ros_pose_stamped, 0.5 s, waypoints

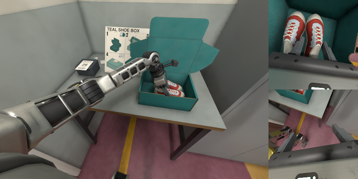R 307 -346 1088, 42 35 -84, 64 -77 0, 110. L 550 -33 873, 6 -52 -85, -99 -12 0, 53. Base. Head 17 45. Camera 117 24 1274, 68 21 -71, 29 -96 0
right_pose: {position: {x: 0.3067, y: -0.3459, z: 1.0877}, orientation: {x: -0.901, y: -0.327, z: -0.268, w: 0.097}}
right_gripper: {position: 0.1100}
left_pose: {position: {x: 0.5499, y: -0.0330, z: 0.8728}, orientation: {x: 0.719, y: -0.639, z: 0.205, w: 0.183}}
left_gripper: {position: 0.0531}
base: {forward: 0.0000, left: 0.0000, turn_left: 0.000}
head: {pan: 0.297, tilt: 0.786}

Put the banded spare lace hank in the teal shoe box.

right_pose: {position: {x: 0.3071, y: -0.3457, z: 1.0876}, orientation: {x: -0.901, y: -0.327, z: -0.268, w: 0.097}}
left_pose: {position: {x: 0.5493, y: -0.0347, z: 0.8718}, orientation: {x: 0.719, y: -0.639, z: 0.204, w: 0.182}}
left_gripper: {position: 0.0530}
